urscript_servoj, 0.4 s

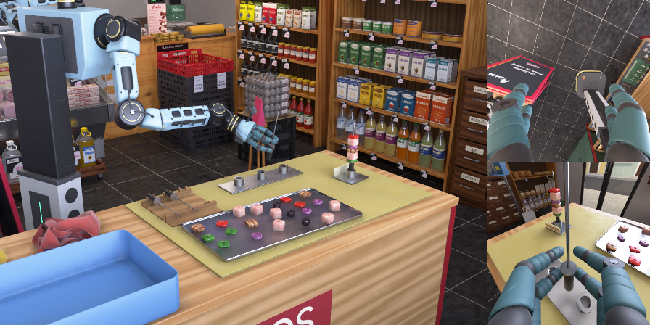R joints -23 13 39 100 -27 -42 149, 300 -683 133, 31 -85 -44, -94 -34 0, 12, tips 19 -14 131, 19 14 131, -19 14 131, -19 -15 131. L joints 123 75 -111 111 102 -98 125, 419 341 382, 0 0 -100, 0 -100 0, 112, tips 19 66 131, 19 -66 131, -19 -66 131, -19 66 131. Torso joints 901. Base. Camera -1354 -1589 751, 80 49 -34, 53 -85 0
servoj([-0.3994, 0.2256, 0.6841, 1.7469, -0.4650, -0.7410, 2.6018]) # right
rq_move(228) # right
set_thumb([0.019, -0.014, 0.131]) # right
set_index([0.019, 0.014, 0.131]) # right
set_middle([-0.019, 0.014, 0.131]) # right
set_ring([-0.019, -0.015, 0.131]) # right
servoj([2.1546, 1.3024, -1.9315, 1.9345, 1.7842, -1.7088, 2.1902]) # left
rq_move(0) # left
set_thumb([0.019, 0.066, 0.131]) # left
set_index([0.019, -0.066, 0.131]) # left
set_middle([-0.019, -0.066, 0.131]) # left
set_ring([-0.019, 0.066, 0.131]) # left
set_torso([0.901])
set_base([0.000, 0.000, 0.0000])

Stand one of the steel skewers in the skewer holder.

servoj([-0.0875, 0.0903, 0.8512, 1.4471, -0.8608, -0.2984, 2.6075]) # right
set_middle([-0.019, 0.010, 0.130]) # right
set_ring([-0.019, -0.010, 0.129]) # right
servoj([2.1558, 1.3063, -1.9312, 1.9388, 1.7840, -1.7100, 2.1913]) # left
set_base([0.000, 0.000, 0.0001])
